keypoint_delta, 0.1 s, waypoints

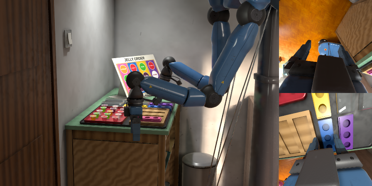R 114 461 2127, -24 97 4, 17 1 98, 54. L -15 466 1494, 0 100 0, -10 0 99, 94. Base. Camera 524, 0 19 98, 100 -1 0

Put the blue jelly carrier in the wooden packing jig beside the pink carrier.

R500504502500500501500499501 L499500500 B500500500
